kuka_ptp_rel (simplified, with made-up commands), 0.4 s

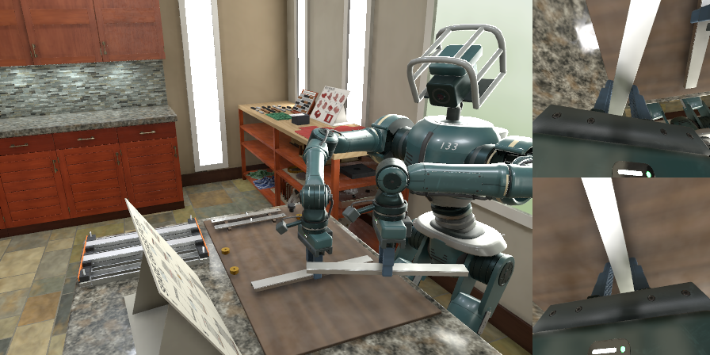R joints 98 0 -111 56 -71 78 64, 554 9 945, 0 0 -100, -20 -98 0, 29. L joints 109 39 -104 87 -75 90 10, 513 209 1047, 0 0 -100, -58 -81 0, 29. Torso joints 399. Base. Camera 1109 731 1524, -47 -82 -33, -86 51 -3

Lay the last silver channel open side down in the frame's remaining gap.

R: PTP_REL {A1 6.34, A2 6.19, A3 1.05, A4 7.93, A5 2.52, A6 3.42, A7 11.67}
R: GRIP(0.0)
L: PTP_REL {A1 -0.01, A2 -0.07, A3 0.00, A4 -0.07, A5 0.01, A6 0.01, A7 0.00}
L: GRIP(0.0)
